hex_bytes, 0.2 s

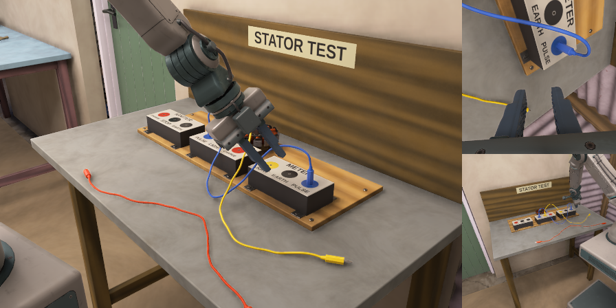R 64 353 730, 59 81 0, 74 -53 42, 27. Base. Camera 491, -1 43 91, 100 2 0

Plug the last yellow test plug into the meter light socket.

6EC7FE8A5809766663C02800800800
